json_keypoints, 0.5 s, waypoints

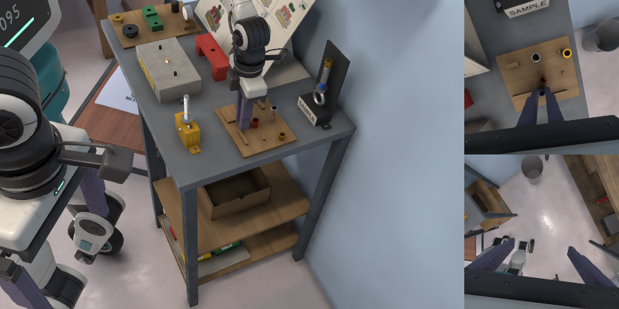R 377 -285 334, 0 0 -100, 0 -100 0, 128. L 470 281 30, 0 0 -100, 55 -84 0, 17. Base. Camera 599 -476 831, -12 62 -77, 96 26 6
{"right": {"points": [376.6, -284.8, 453.5, 376.7, -210.8, 333.5, 376.6, -358.8, 333.5]}, "left": {"points": [470.2, 281.1, 150.3, 480.1, 265.3, 30.3, 459.8, 296.4, 30.2]}, "base": [0.0, 0.0, 0.000]}

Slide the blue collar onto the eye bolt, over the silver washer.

{"right": {"points": [376.3, -284.7, 453.7, 376.4, -210.7, 333.7, 376.3, -358.7, 333.7]}, "left": {"points": [468.5, 279.9, 173.3, 477.7, 266.8, 53.3, 458.9, 292.6, 53.3]}, "base": [-0.2, -0.1, 0.000]}
